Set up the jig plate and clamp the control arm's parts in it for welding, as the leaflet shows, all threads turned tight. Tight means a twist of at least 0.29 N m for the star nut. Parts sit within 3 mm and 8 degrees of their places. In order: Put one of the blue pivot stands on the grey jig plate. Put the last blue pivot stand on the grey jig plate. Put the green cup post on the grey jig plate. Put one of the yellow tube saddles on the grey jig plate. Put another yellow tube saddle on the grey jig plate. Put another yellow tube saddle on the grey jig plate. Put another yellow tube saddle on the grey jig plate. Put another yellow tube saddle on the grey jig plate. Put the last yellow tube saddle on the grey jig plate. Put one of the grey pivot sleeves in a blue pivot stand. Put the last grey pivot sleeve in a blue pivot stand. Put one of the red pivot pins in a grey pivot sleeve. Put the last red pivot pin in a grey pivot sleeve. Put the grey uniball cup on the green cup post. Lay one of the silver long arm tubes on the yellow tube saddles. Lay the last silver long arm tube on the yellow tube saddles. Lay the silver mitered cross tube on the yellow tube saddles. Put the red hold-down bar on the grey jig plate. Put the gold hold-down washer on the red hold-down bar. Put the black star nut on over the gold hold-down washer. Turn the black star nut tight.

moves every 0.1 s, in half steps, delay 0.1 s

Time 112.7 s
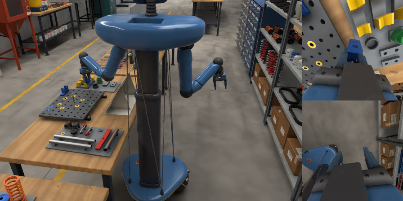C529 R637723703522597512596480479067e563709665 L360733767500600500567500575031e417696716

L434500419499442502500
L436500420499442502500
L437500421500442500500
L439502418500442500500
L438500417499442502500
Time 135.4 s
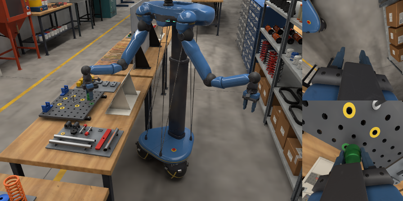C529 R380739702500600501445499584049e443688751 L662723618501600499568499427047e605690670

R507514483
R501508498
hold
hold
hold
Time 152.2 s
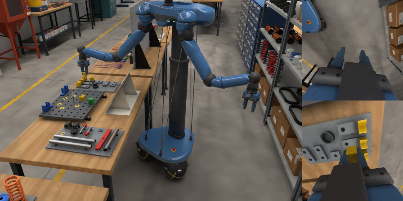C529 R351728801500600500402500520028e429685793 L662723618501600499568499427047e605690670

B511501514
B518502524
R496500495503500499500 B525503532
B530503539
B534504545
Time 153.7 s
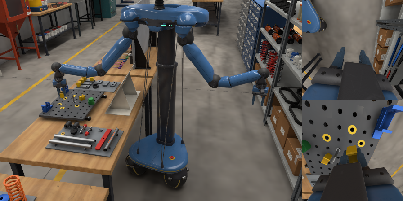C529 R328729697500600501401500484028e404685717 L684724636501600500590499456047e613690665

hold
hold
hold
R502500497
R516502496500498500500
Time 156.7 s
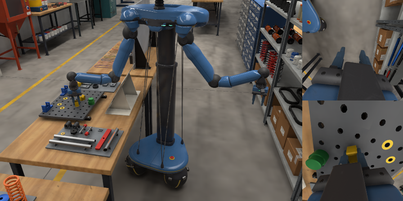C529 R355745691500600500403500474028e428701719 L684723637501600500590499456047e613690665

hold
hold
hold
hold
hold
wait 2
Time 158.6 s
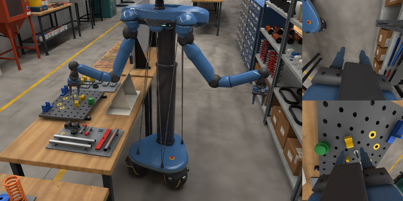C529 R352725696487599495404487476045e428701721 L684724637501600500590499456047e613690665

R466494601502510501500
R468498604503510499500
R475502606504512498500
R479502606504512498500
R485504605502512497500
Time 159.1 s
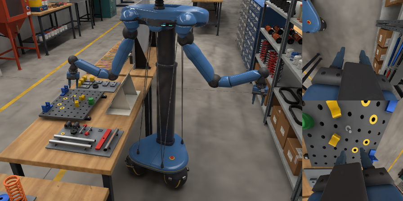C529 R344724724487599498402487486045e424700729 L684723637501600500590499456047e613690665

R488504607503512495500
R492504607503510495500
R500506607503510495500
R504506607501512494500
R510508606500512493500
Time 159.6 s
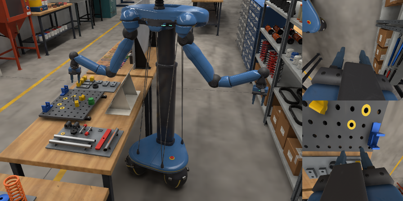C529 R342725754492600501400492496045e420698739 L684723637501600500590499456047e613690665

R517508605500512493500
R522508604500512493500
R525508603500512493500
R529510601500510493500
R533510601500510496500
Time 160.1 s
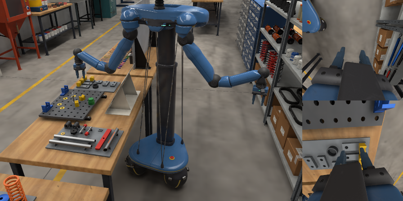C529 R347728783499600500400499507045e418694751 L684723637501600500590499456047e613690665

R536510600501510498500
R540512598500510500500
R543516593500510500500
R537522582502510501500
R530526567502508501500
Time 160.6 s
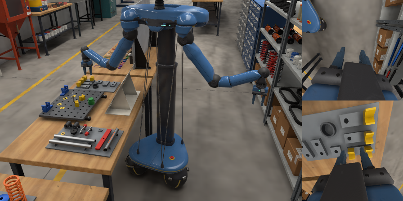C529 R358732809500600499401500517045e420692763 L684723637501600500590499456047e613690665

R519526539
R506522513
R502512501
hold
hold
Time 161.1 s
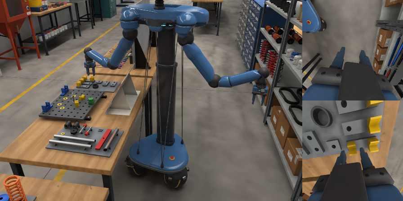C529 R361737817500600500402500519045e422692767 L684723637501600500590499456047e613690665

hold
hold
R500514500
R500530500500502500500
R500542500
R502544501
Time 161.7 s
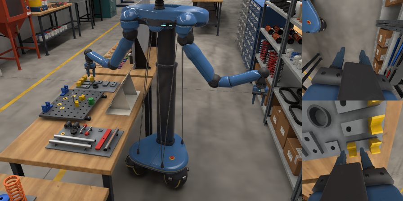C529 R361742817500600500402500520045e423692767 L684723637501600500590499456047e613690665

R502534501
R500520500
R500508500
hold
hold
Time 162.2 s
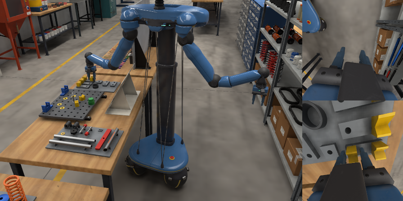C529 R361748817500600500402500520045e423692766 L684723637501600500590499456047e613690665

R500500500500500500472
hold
hold
hold
hold
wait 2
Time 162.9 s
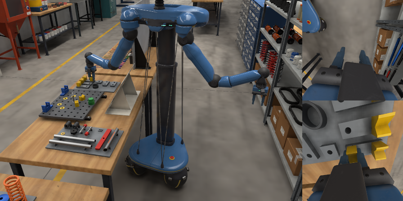C529 R361748817500600500402500520028e423693766 L684723637501600500590499456047e613690665

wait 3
R500482500
R500464496
R494456475500504500500
R486460450500508500500
R478474424501512498500
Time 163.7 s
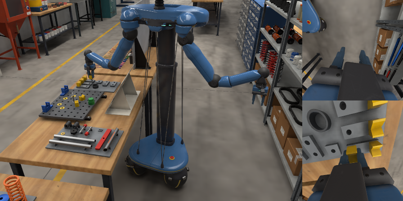C529 R360741813500600500403500522028e423693765 L684723637501600500590499456047e613690665

R473488405500516500500
R470494398500516500500
R471496397498516499500
R471498399498516499500
R471498399499516502500
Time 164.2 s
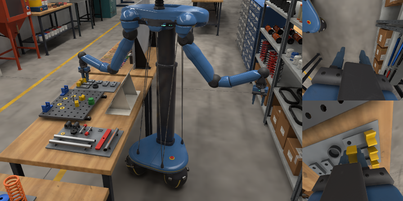C529 R353738787500600501407500537028e423697754 L684723637502600500590499456047e613690665

R472498398499516502500
R471498397498516499500
R470496398498516499500
R470496398500516500500
R471498399499516502500
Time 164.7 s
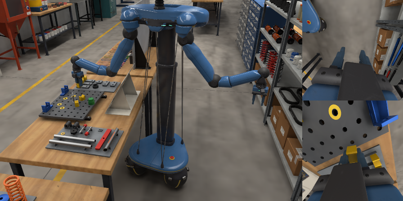C529 R345738758500600501414500551028e421698743 L684723637501600500590499456047e613690665

R473498400499516502500
R475504409498514499500
R478510424498512499500
R487514455
R494516483499502502500
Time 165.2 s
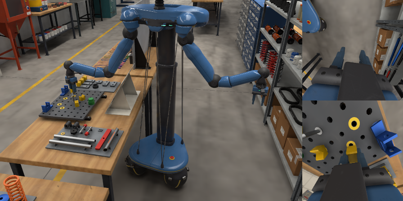C529 R338739734501600500421500562028e416696734 L684723637501600500590499456047e613690665

R499510497
hold
R500498500
hold
hold
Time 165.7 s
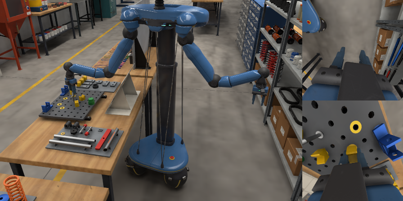C529 R338741733500600500421500562028e417696733 L684723637501600500590499456047e613690665

hold
hold
R502500501
R502504501
R500506500
R500508500
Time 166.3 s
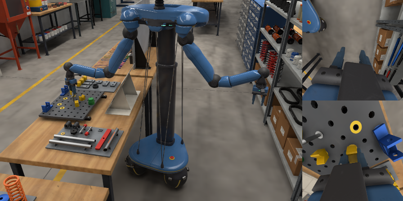C529 R338742733500600500421500562028e417696733 L684723637501600500590499456047e613690665

R500508500
R502508501
R500510500
R500512500
R497510501
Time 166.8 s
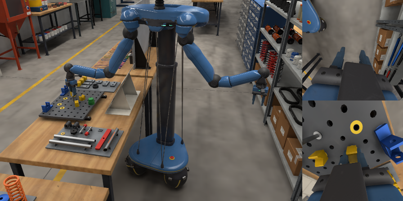C529 R338744733500600500421500562028e417696733 L684723637501600500590499456047e613690665

R500508500
R500504500500500500517
hold
hold
hold
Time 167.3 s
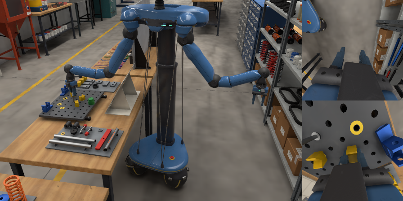C529 R338746733500600500421500562028e417696733 L684723637501600500590499456047e613690665

hold
hold
hold
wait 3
R500484500
R501464503
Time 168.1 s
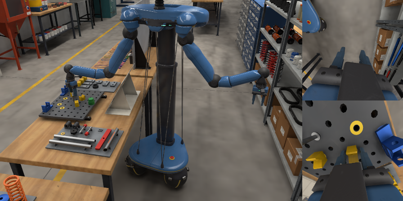C529 R338746733500600500421500562045e417696733 L684723637501600500590499456047e613690665

R500452516500498500500
R500452532500492500500
R498466562500486500500
R497480587500480500500
R496490597500476500500
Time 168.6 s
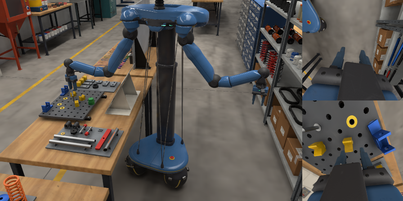C529 R338735741500600500418500557045e415695736 L684723637501600500590499456047e613690665

R497496600500476500500
R499498599500476500500
R499496599502476501500
R498496598503476499500
R497498596501478498500
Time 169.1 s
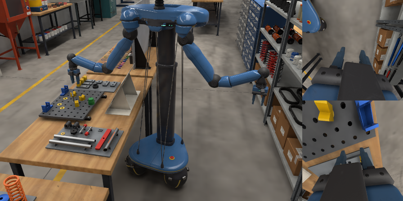C529 R337734768500600499407500537045e412692747 L684723637501600500590499456047e613690665

R498506585500480500500
R499512569502484501500
R497516540502490501500
R499516513
hold
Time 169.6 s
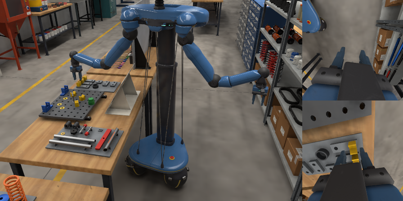C529 R336736788500600500402501520045e409687757 L684723637501600500590499456047e613690665

hold
R500500500
hold
hold
hold
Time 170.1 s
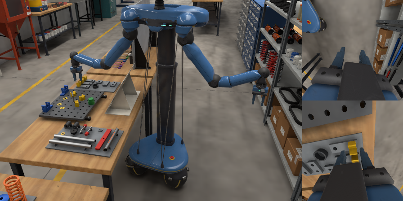C529 R337737789500600500402500520045e409687757 L684723637501600500590499456047e613690665

R500514500
R500530500
R502540501
R501544503
R501534503
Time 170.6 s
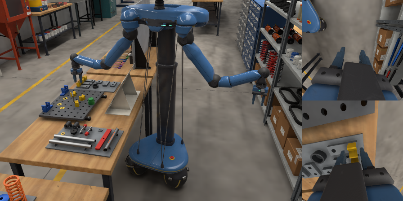C529 R337743789500600500402500520045e409687757 L684723637501600500590499456047e613690665

R500520500
R500508500
hold
hold
R500500500500500500472
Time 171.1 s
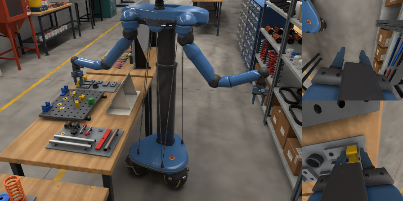C529 R337748789500600500402500520045e410687757 L684723637501600500590499456047e613690665

hold
hold
hold
hold
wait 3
R500482500
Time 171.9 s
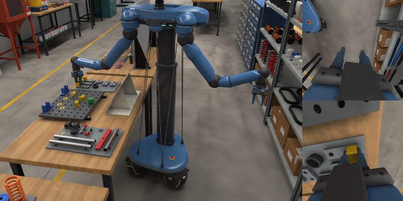C529 R337748789500600500402500520028e410687757 L684723637501600500590499456047e613690665

R500462496
R498450476500496500500
R496450451500494500500
R493456426500490500500
R491464409500488500500
